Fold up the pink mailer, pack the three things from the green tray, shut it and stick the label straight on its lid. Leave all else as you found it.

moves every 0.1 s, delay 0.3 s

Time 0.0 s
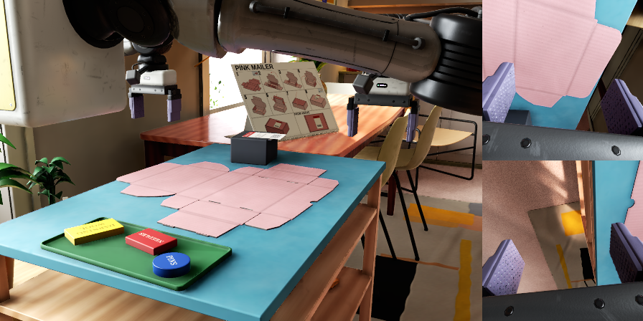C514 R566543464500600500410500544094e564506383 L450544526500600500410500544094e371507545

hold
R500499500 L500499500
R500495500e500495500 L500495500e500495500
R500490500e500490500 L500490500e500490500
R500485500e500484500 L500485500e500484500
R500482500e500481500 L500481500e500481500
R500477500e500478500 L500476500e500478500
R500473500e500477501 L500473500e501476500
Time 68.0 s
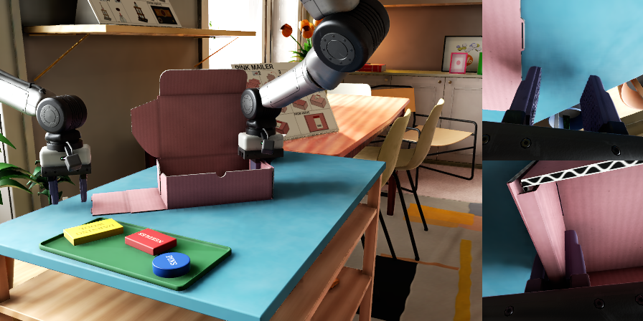C514 R512580516500600500404500471009e547496452 L411581485500600499404500471045e339501504

L507504503
L508500502
L507498502501500499500
L506494502502500494500
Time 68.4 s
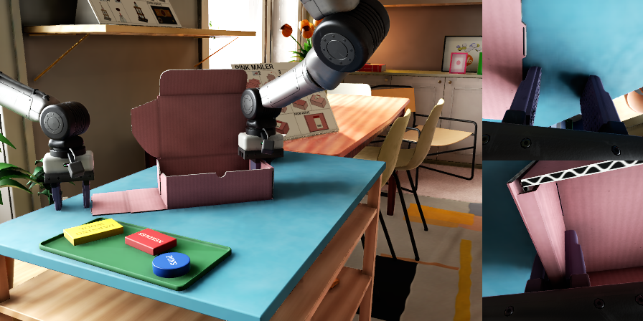C514 R512580516500600500404500471009e547496452 L412585486500600499404500471044e342503504

L505489502503500489500
L506486503505500484500e481492498
L510486504506500482500
L514486505506500481500
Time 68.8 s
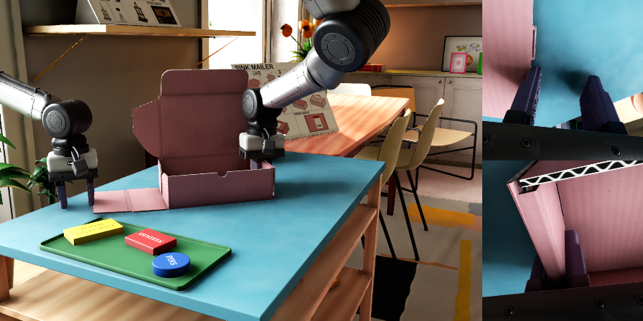C514 R513580516500600500404500471009e547496452 L415583486507600502404507471044e340502504

L518489506505500481500
L522496507504500485500
R496501498 L526504508503500491500
L527509508501500499500e523509506
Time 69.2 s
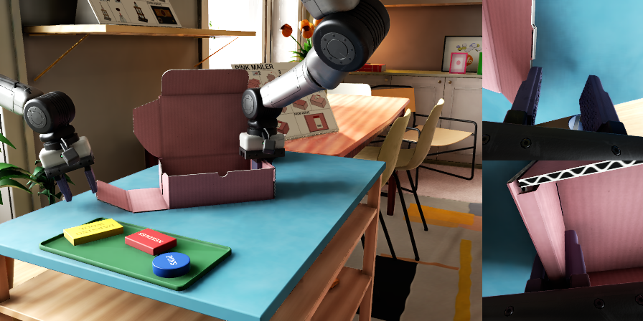C514 R513580516501600500404501471009e547496452 L418578487531595509409532473043e332499501

L523508507499500502500
L522502506500500498500
L518490505503500491500
L509489503503500492500
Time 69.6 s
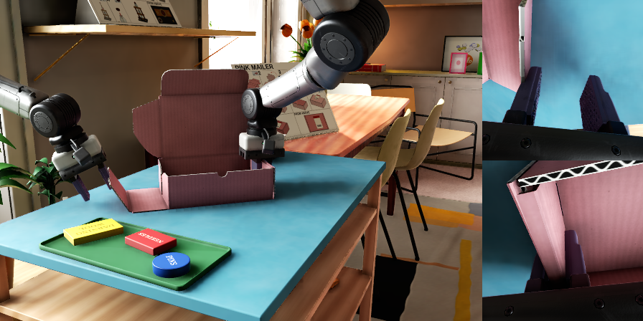C514 R513580516500600500404500471009e547496452 L428580490537592511412538473045e339502502

hold
hold
hold
L511492504502500493500
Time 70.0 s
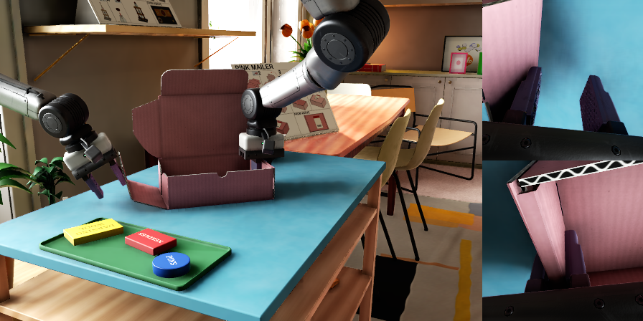C514 R513580516501600500404501471009e547496452 L432577491544589513415546474044e339503501

L522485507504500487500
L529482509504500485500e505503498
L531484510504500488500
L533487510503500492500
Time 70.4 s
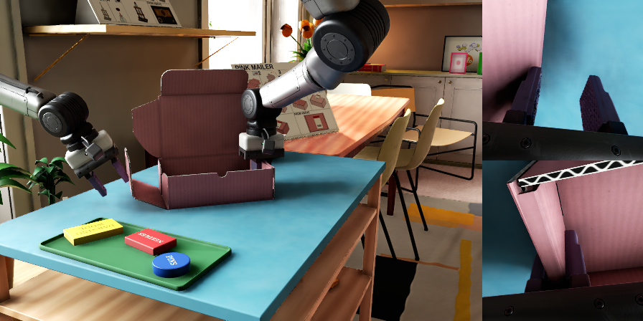C514 R513580516501600500404501471009e547496452 L436574493552584516420554476044e338503499

L532491510501500496500
L529493509
L524494507499500502500e524502514
L519495506498500506500
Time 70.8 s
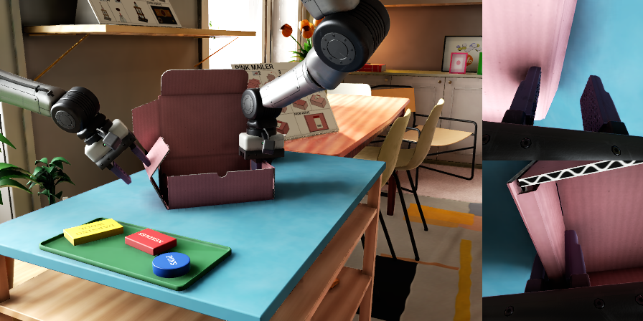C514 R513580516500600500404500471009e547496452 L449568497563576519428565478045e344505500

L517496506498500509500
L516499505496501513500
L512503503495501516500
L508504503494500519500
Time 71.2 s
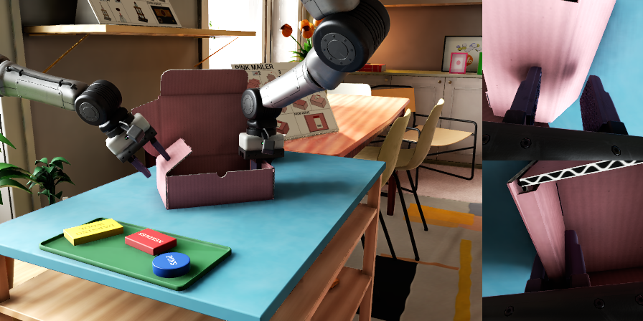C514 R513580516500600500404500471009e547496452 L458566499557580517423560477045e354506505

L503506501494500520500e534495515
L501507500494500521500e533494513
L500509500494500521500e533495509
L500512500493500520500
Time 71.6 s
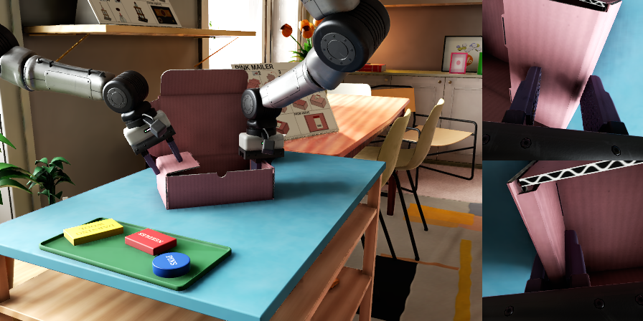C514 R513580516500600500404500471009e547496452 L462567500536593511411538473045e367504512

L499515500494500519500
L499515500496500515500
L498514499497500510500
L495513498
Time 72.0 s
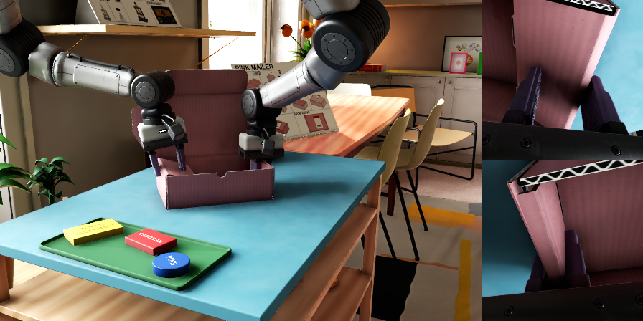C514 R513580516500600500404500471009e547496452 L462571500509600502405509471045e380503514

L491512497499500502500
R500502500 L490514497498500505500
R502503501 L490516497497500509500
R504505501 L488509496497500511500
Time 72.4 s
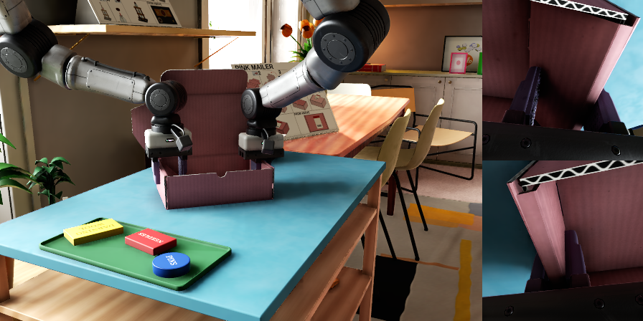C514 R512580516500600500404500471009e547496452 L460576500500600500404500471045e384504512

R506506502 L483500495497501512500e504498503
R508506502 L482494495497501511500
R509506503 L478494494496500511500
R510506503 L476495493497500509500
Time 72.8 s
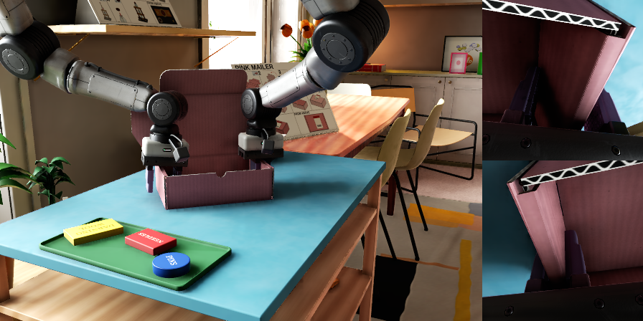C514 R512580516499600499404498471009e546496452 L457579499487599496405486472049e387504511

R511506503 L480496494
L486499496499500503505
L486504496
L487510497
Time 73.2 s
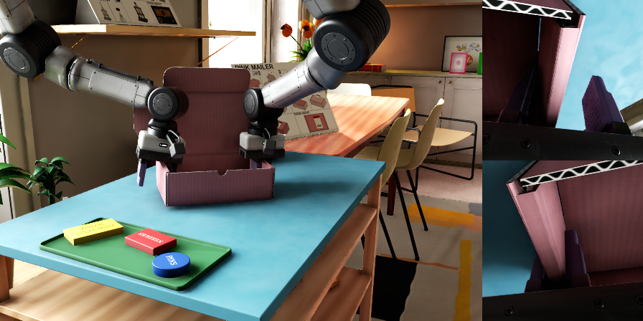C514 R513580516497600499405496470009e547496452 L453576497480598493406479472050e386503512

R509506502 L487514497
R508505502 L488517497
R507504501 L489518497
R505503501 L490519498
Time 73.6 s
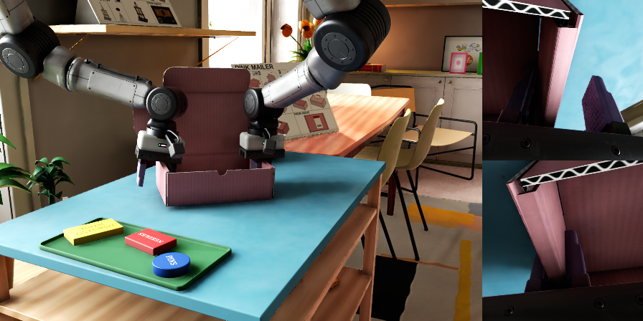C514 R512580516499600500404499470009e547496452 L453578497480598494406479471049e386504511

R503501500 L491519498
L491516498499501504500
hold
L491514497
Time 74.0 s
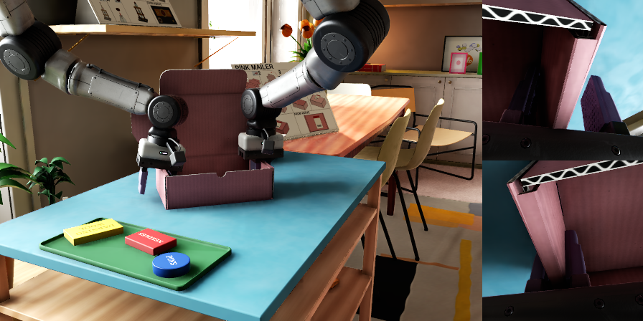C514 R512580516500600500404500470009e546496452 L453582498480598494406479471047e387505510

hold
R503501500500500499540 L492513498499500504500
R503501500500500499540 L498509500500500500500
R503501500500500500540 L503505502502500495500
R503501500500500500540 L508501504503500489500e490499504
R501500500500500500540 L511494504504500486500e486498506
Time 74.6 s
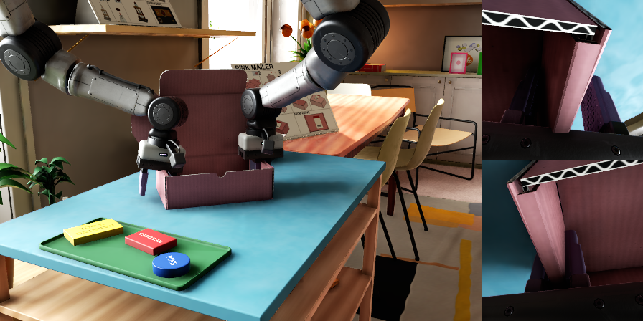C514 R512580516500600500404500470009e547496452 L453582498481598494406480472046e387505510

R501499501500500499540 L510482499503500490500e489497506
R501498500500500499535 L507468491e492496507
R500490497500500500500 L500455485500500499500e491494509
R501479493 L491450482500501500500e486494510
